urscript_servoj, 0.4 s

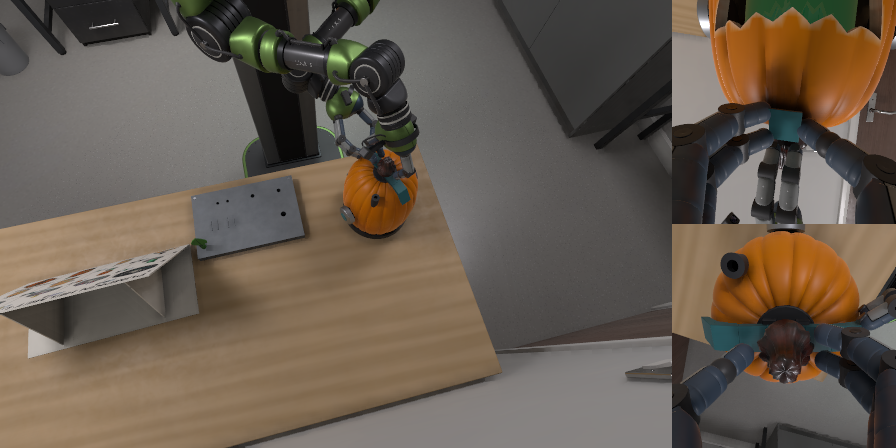R joints -48 20 85 -15 -68 -158, 481 190 256, 0 0 -100, -89 -46 0, 45, tips 0 -32 145, 12 31 146, -12 31 147. L joints -53 -21 100 -71 -104 3, 406 160 217, 91 22 -34, -23 97 0, 18, tips 0 19 145, 12 -18 146, -12 -15 146. Torso joints 819. Base. Camera 851 -20 959, -35 9 -93, 23 97 1
servoj([-0.8433, 0.3561, 1.4894, -0.2553, -1.1900, -2.7626]) # right
rq_move(163) # right
set_thumb([0.000, -0.032, 0.145]) # right
set_index([0.012, 0.031, 0.146]) # right
set_middle([-0.012, 0.031, 0.147]) # right
servoj([-0.9181, -0.3719, 1.7435, -1.2434, -1.8134, 0.0523]) # left
rq_move(219) # left
set_thumb([0.000, 0.019, 0.145]) # left
set_index([0.012, -0.018, 0.146]) # left
set_middle([-0.012, -0.015, 0.146]) # left
set_torso([0.819])
set_base([0.000, 0.000, 0.0000])

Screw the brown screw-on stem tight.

servoj([-0.8573, 0.3674, 1.4727, -0.3321, -1.2221, -2.6399]) # right
rq_move(178) # right
set_thumb([0.000, -0.028, 0.145]) # right
set_index([0.012, 0.027, 0.146]) # right
set_middle([-0.012, 0.026, 0.147]) # right
servoj([-0.9146, -0.3713, 1.7426, -1.2431, -1.8094, 0.0498]) # left
rq_move(249) # left
set_thumb([0.000, 0.008, 0.142]) # left
set_index([0.012, -0.006, 0.141]) # left
set_middle([-0.012, -0.009, 0.144]) # left
